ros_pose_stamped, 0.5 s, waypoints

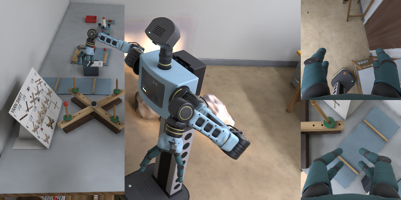R 205 -659 191, 41 10 -91, 22 -98 -1, 37, tips 19 -26 132, 19 26 131, -19 27 131, -19 -27 131. L 401 470 436, 42 24 -88, 73 -67 16, 112, tips 19 66 131, 19 -66 131, -19 -66 131, -19 66 131. Base. Camera 810 906 1196, -48 -63 -61, -83 56 7
right_pose: {position: {x: 0.2054, y: -0.6591, z: 0.1905}, orientation: {x: -0.970, y: -0.107, z: -0.215, w: 0.026}}
right_gripper: {position: 0.0365}
right_thumb: {thumb_x: 0.0187, thumb_y: -0.0264, thumb_z: 0.1315}
right_index: {index_x: 0.0186, index_y: 0.0263, index_z: 0.1313}
right_middle: {middle_x: -0.0186, middle_y: 0.0267, middle_z: 0.1313}
right_ring: {ring_x: -0.0186, ring_y: -0.0265, ring_z: 0.1309}
left_pose: {position: {x: 0.4009, y: 0.4697, z: 0.4364}, orientation: {x: -0.878, y: -0.408, z: -0.248, w: 0.022}}
left_gripper: {position: 0.1117}
left_thumb: {thumb_x: 0.0186, thumb_y: 0.0661, thumb_z: 0.1310}
left_index: {index_x: 0.0186, index_y: -0.0661, index_z: 0.1311}
left_middle: {middle_x: -0.0186, middle_y: -0.0661, middle_z: 0.1311}
left_ring: {ring_x: -0.0186, ring_y: 0.0661, ring_z: 0.1310}
base: {forward: 0.0000, left: 0.0000, turn_left: 0.000}

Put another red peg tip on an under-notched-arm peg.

right_pose: {position: {x: 0.1959, y: -0.6716, z: 0.1337}, orientation: {x: -0.971, y: -0.096, z: -0.216, w: 0.021}}
right_thumb: {thumb_x: 0.0187, thumb_y: -0.0265, thumb_z: 0.1315}
right_index: {index_x: 0.0186, index_y: 0.0265, index_z: 0.1312}
right_middle: {middle_x: -0.0186, middle_y: 0.0260, middle_z: 0.1313}
right_ring: {ring_x: -0.0186, ring_y: -0.0267, ring_z: 0.1309}
left_pose: {position: {x: 0.4011, y: 0.4697, z: 0.4361}, orientation: {x: -0.878, y: -0.409, z: -0.247, w: 0.022}}
